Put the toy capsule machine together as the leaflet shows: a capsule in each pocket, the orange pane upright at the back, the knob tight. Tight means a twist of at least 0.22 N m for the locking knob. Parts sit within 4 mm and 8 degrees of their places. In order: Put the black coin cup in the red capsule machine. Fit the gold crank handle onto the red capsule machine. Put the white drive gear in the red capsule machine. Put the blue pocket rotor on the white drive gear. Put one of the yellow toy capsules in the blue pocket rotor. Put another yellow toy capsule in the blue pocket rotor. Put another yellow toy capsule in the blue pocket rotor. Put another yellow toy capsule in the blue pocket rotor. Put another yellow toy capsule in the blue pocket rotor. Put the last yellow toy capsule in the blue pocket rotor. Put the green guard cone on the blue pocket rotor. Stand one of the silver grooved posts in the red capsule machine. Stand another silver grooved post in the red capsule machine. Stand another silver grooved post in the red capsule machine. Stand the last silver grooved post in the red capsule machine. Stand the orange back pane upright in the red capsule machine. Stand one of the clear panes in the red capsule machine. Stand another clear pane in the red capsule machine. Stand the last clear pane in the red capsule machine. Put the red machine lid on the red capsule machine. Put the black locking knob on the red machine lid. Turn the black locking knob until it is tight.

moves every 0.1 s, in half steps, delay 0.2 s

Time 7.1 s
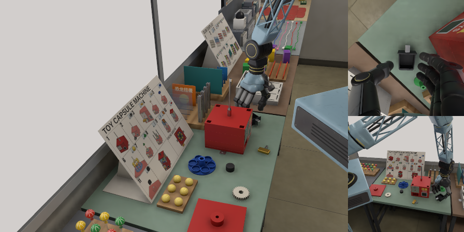C531 R575682551498600498411497454063t500455676i530542678m500542678r470542678e605510510

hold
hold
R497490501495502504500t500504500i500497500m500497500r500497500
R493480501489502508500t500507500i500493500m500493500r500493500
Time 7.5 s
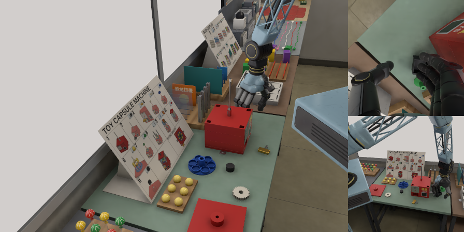C531 R575682551498600498412497453063t500455676i530542678m500542678r470542678e605510510

R489478503486502508500t500510500i500490500m500490500r500490500
R483484502485502510500t500512500i500488500m500488500r500488500
R474490501484502512500t500512500i500488500m500488500r500488500
R475496500482502511500t500513500i500488500m500488500r500488500
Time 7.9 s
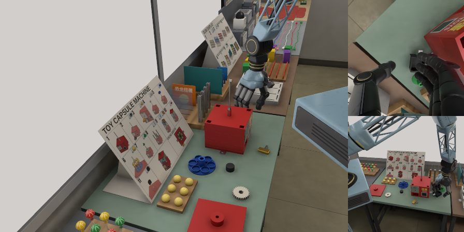C531 R573679551494599491411490455049t500462676i530535678m500535678r470535678e611510511

R475502500482504511500t500503500i500499500m500499500r500499500
R473508499485504510500t500511496i500494498m500494498r500494498
R477514496491502508500t500502500i500498500m500498500r500498500
R486516497494502506500t500505500i500496500m500496500r500496500
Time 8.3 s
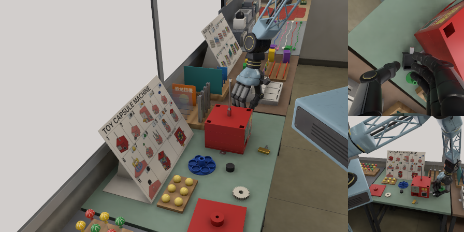C531 R568678550486597480411479459029t500473676i530525678m500525678r470525678e619515514

R493512496i500497501m500497501r500497501
Rt500508498i500496499m500496499r500496499
Rt500500501i500499500m500499500r500499500
Rt500504499i500498499m500498499r500498499
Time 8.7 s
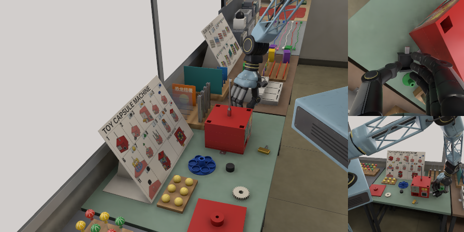C531 R565681550483596477412475460020t500478676i530521678m500521678r470521678e622521516

R500500500t500498501i500500501m500500501r500500501
hold
Rt500498501
hold
R500498500500502500500
R500492500500516500500
R501484498501534498500
R503474499504556497500e484450480
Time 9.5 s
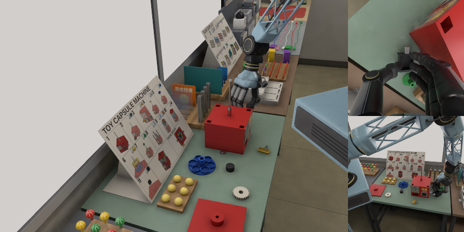C531 R565681550483596477412475461017t500479676i530519678m500519678r470519678e622521516

R501468498505574496500e475436472
R501466498506584494500
R502468497503590495500
R500470496501592494500
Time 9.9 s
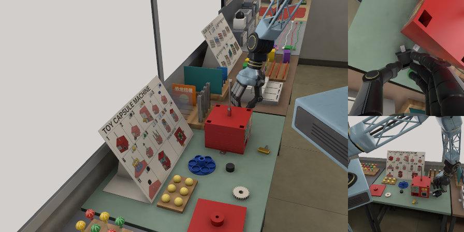C531 R565676550478596486403477495018t500479676i530519678m500519678r470519678e619512513

R499474497501592494500
R498478499500592491500
R499482497499590493500
R498486499498586492500
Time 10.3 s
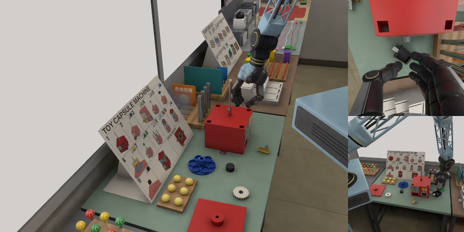C531 R565670550478598502419481555018t500479676i530519678m500519678r470519678e609500505

R500492500497582494500
R498494503497582494500
R499500502497582494500
R497504501494584494500
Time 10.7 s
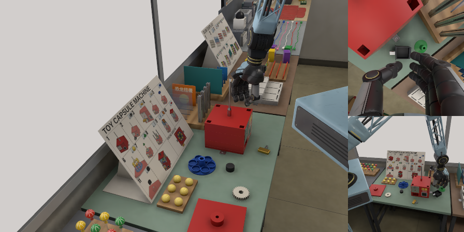C531 R566668550488599511466485593018t500479676i530519678m500519678r470519678e590495497

R497510501493588496500
R501514503493592496500e381548454
R503518504492592498500e390558459
R501524503494588499500e411562471
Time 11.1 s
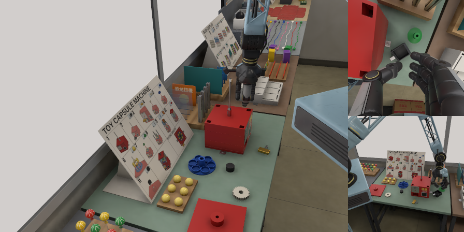C531 R566668550498599511525490596018t500479676i530519678m500519678r470519678e568498488

R503530504494584499500
R503540502496570500500
R503546504497550501500
R503540502499530502500
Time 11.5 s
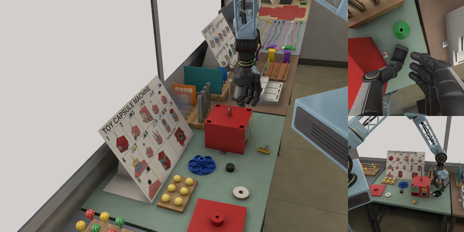C531 R566673551504600505578494563018t500479676i530519678m500519678r470519678e550510482

R504522500
hold
hold
hold
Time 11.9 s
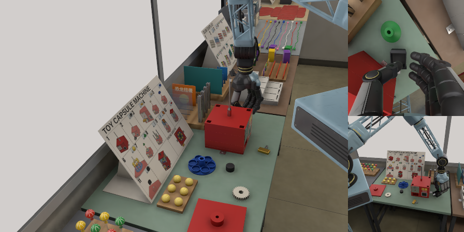C531 R567680551505600502591495541018t500479676i530519678m500519678r470519678e546518483

hold
R500522500
R498542499
R498550499
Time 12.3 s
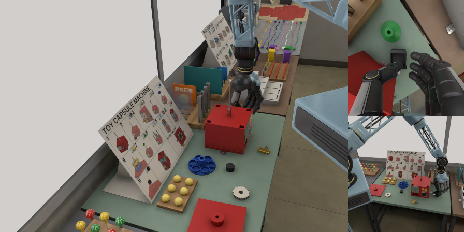C531 R567680551505600502591495541018t500479676i530519678m500519678r470519678e547518483

R500538500t500502500i500497500m500497500r500497500
R503524499t500505500i500494500m500494500r500494500
R503512499
Rt500505500i500494500m500494500r500494500
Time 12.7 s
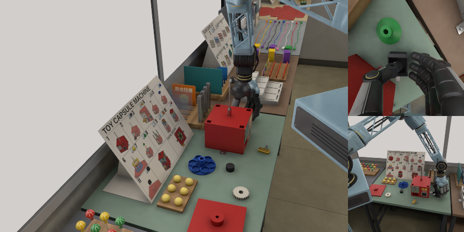C531 R567689551505600502591495542016t500479676i530518678m500518678r470518678e547524487

Rt500505500i500494500m500494500r500494500
Rt500505500i500494500m500494500r500499500
Rt500505500i500494500m500494500
Rt500501499i500499499m500499499r500498499
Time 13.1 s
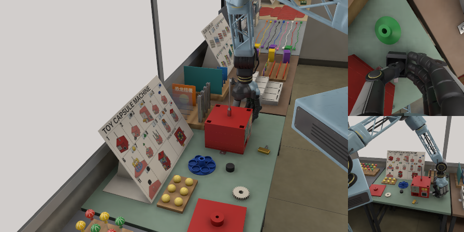C531 R567690551505600502591495542003t500485676i530511679m500511679r470512679e547525487

Rt500510495i500495497m500495497r500492497
Rt500519490i500490495m500490495r500487495
Rt500525486i500487494m500486493r500485494
Ri500487494
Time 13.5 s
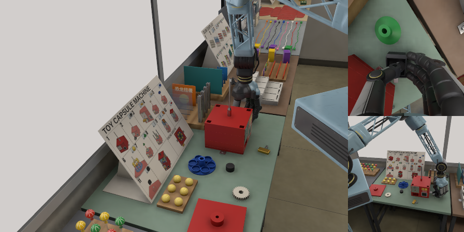C531 R567690551505600502591495542000t500487676i530509678m500509678r470511678e547525487

Ri500487494m500487494
hold
hold
R506478501500494500500
R516458504500486500500e510466494
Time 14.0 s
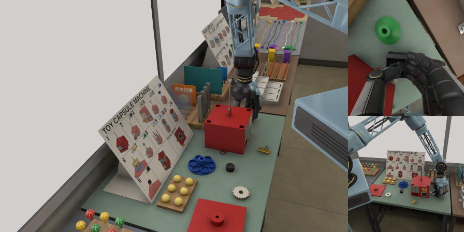C531 R567690551505600502591495542000t500488675i530508678m500508677r470509678e547525487

R543458508500474500500
R570476510498464499500
R585492509498460499500
R582498498500460500500
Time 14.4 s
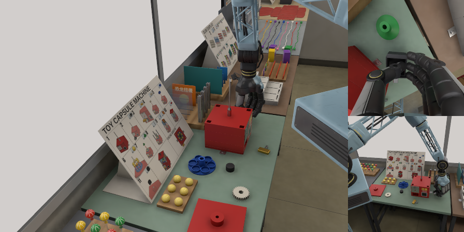C531 R573684552505600503585494553000t500488675i530508678m500508677r470509678e550519488

R564500472500460500500
R546500450500460500500
R523504426498462499500
R510508416498462499500
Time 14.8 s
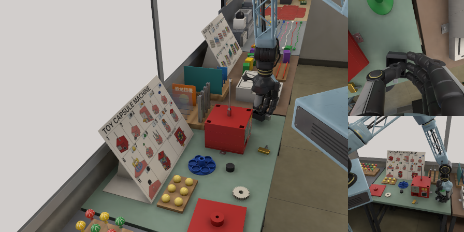C531 R587683549503600504566495575000t500488675i530508678m500508677r470509678e566513496

R502518428497464501500
R502528448499470502500
R501534473499482502500
R499530490t500518491i500490496m500490496r500490496
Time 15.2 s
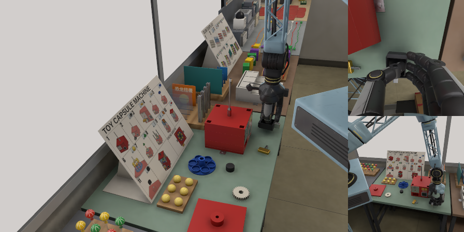C531 R589686535502600505544495590000t500488675i530508678m500508677r470509678e579506500

R498518499t500506498i500497499m500497499r500497499
Rt500499500i500501500m500501500r500501500
hold
Rt500499500i500501500m500501500r500501500
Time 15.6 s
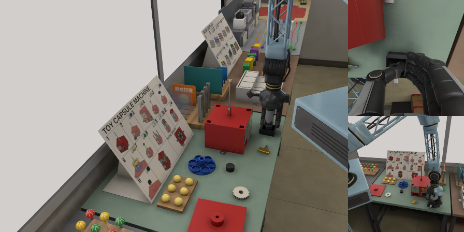C531 R589690532502600505539495592000t500488675i530509678m500509678r470510678e584509503

Rt500499500
Rt500496501i500503500m500503500r500503500
Rt500491501i500509500m500509500r500508500
Rt500489501
Rt500488502i500506500m500506500r500505500
Rt500489502i500502500
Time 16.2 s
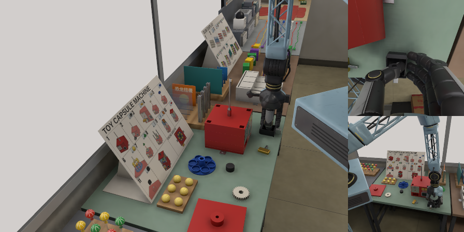C531 R589691532502600504539495592004t500486674i530513678m500513678r470514678e585509503

Rt500490502
Rt500491502
Rt500492503
hold
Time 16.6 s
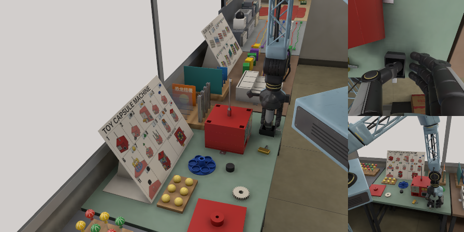C531 R590690532501600504539496592017t500478674i530519678m500518678r470519678e585509503

R500504500501500498500
Rt500495503
hold
R501502498t500496503
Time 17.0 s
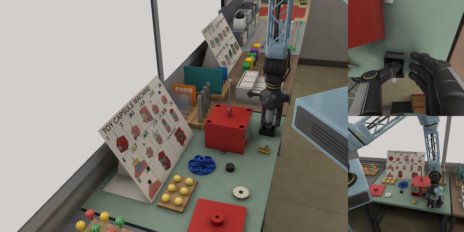C531 R590690533502600504538495592019t500476675i530519678m500519678r470519678e584509503

R501488498
R501470498
R500458500t500501500
R500458500t500505498
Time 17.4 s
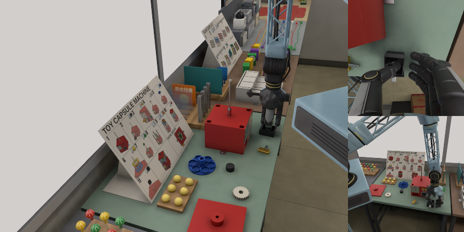C531 R589689532502600504538495592022t500473678i530519678m500519678r470519678e584508503

R498474499t500506498
hold
Rt500503499
hold
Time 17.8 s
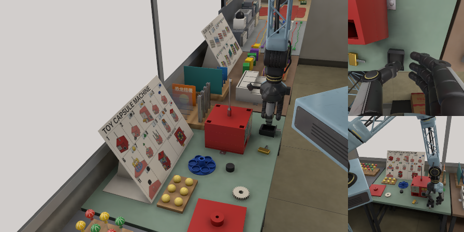C531 R589682532502600505539495592018t500477677i530519678m500519678r470519678e582502498

Ri500501500
Rt500491504i500515504m500510504r500515504
Rt500470508i500548506m500533507r500548506
Rt500442504i500580494m500557504r500580494
Rt500441498i500587478m500560497r500587478
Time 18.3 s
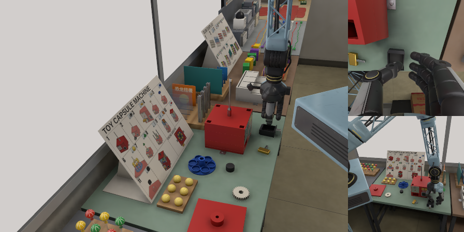C531 R589682532502600505539495592019t500478676i530521679m500520679r470521679e582502498

Rt500452493i500561475m500543493r500561475
Rt500474493
Rt500487495i500512490r500512490
Ri500505496m500503499r500505496
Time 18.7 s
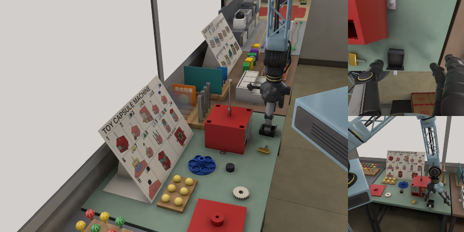C531 R589682532502600505539495592139t500420681i530613667m500582681r470612667e582502498

R502498501500498500500t500499498i500506494m500499499r500506495
R503492499500484500500t500503499i500504496m500495500
R506484497501466498500t500507500m500492500
R510478494502450497500t500509500m500491500
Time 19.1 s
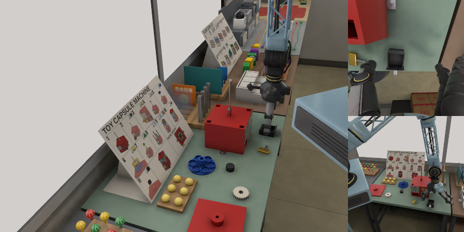C531 R590682532502600505538495592152t500409676i530622660m500590678r470622659e582502498

R514474492501442494500t500511500m500490500
R515474490501438494500t500510500m500489500
R517474491503436495500t500508500m500489500
R519476490502436497500t500506500m500489500
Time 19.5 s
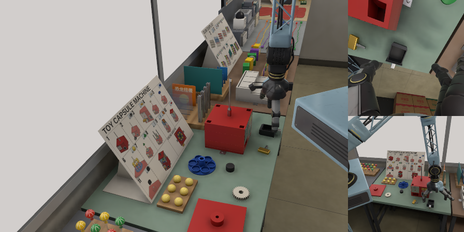C531 R591678531503600506507493600137t500418676i530624657m500578679r470623658e586497497

R519478490502438497500t500506499m500489499
R519480487504438497500t500506499m500489499
R517480491504438497500t500507500m500489500
R519482490504438497500t500508500m500489500
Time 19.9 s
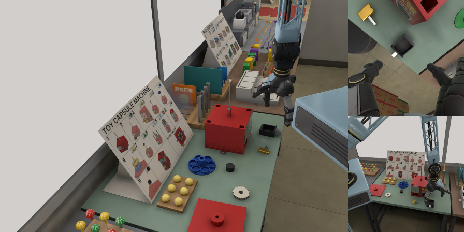C531 R595673529502600509462492592115t500427676i530624657m500565678r470623658e594492496

R518484489504436497500t500509500m500489500
R518486489504436500500t500509500m500488500
R517488491504438500500t500509500m500488500
R517494491504438500500t500509500m500488500
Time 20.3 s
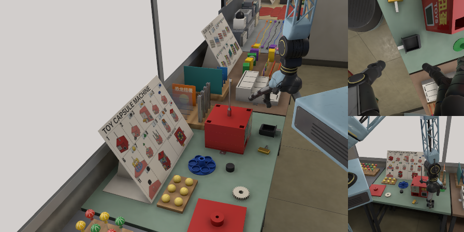C531 R599669527499599513425490565094t500435676i530624657m500552678r470623658e603487495

R511498492504438500500t500509500m500488500
R508504493503438502500t500509500m500488500
R507508495503436502500t500510500m500488500
R505512496504436505500t500511500m500489500
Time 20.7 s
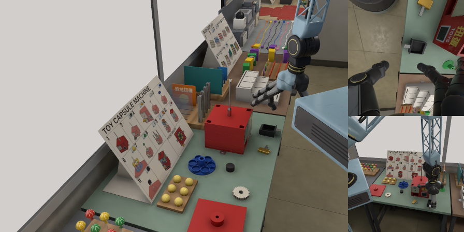C531 R601667526492599514404489525071t500444676i530624657m500538678r470623658e615486496

R503516495504438505500t500512500m500495500
R503520495503438504500t500512500m500495500
R502522497503436504500t500512500
R499524497503436504500t500512499m500498500
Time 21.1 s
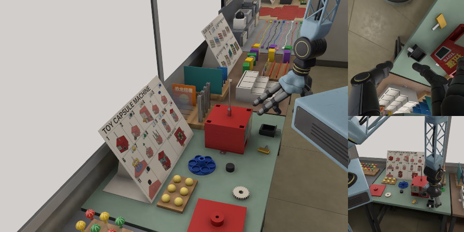C531 R602670525484598512403487479047t500456676i530624657m500526678r470623658e628489499

R499524497502438505500t500509500
R497526498502438505500t500506498i500498502m500490497r500500499e600554515
R496528500502438505500t500501500i500501500m500500501r500501499e601560513
R494528499500444504500t500503500m500501501e593564511
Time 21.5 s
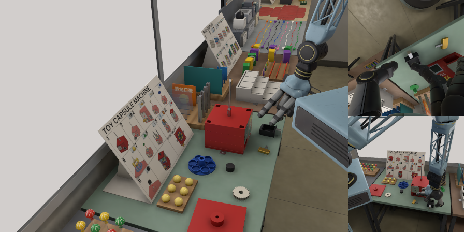C531 R602674524478598504423486438032t500468676i530624657m500524678r470623658e643496503

R496526500500452504500t500502500m500499500e580562508
R498520499500464504500t500511497i500496503m500486494r500500499e559548506
R497512498500476504500t500501500i500501499m500502500r500503497e537532503
R497506501499488502500t500501501i500503497r500504496e520518502
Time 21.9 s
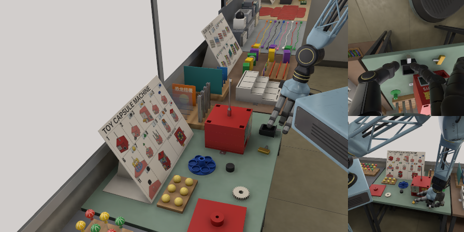C531 R601680524476597495455484412027t500471676i530624658m500522678r470622660e661508506

Ri500505496r500505496
R500500500500500500500i500505496r500505496
Rr500504496
Ri500501499r500502498
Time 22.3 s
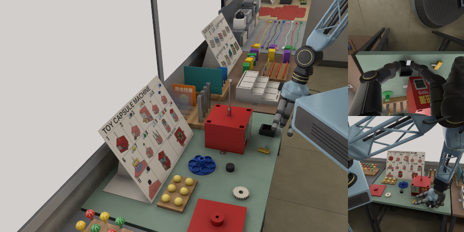C531 R601682524475596492465483408025t500474676i530622660m500522678r470621660e666513506

Ri500501499
Rr500503497
hold
R499502497501500503500
R498510492506504510500
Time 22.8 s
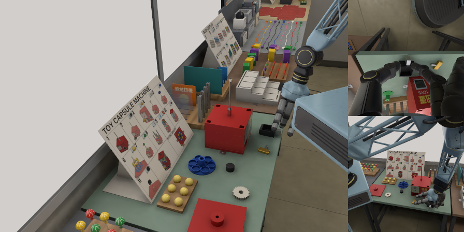C531 R601682523475596492465483408026t500474676i530623658m500523678r470622659e666513506

R495518488508508518500
R493526487508508518500
R492528491506506515500
R487528495
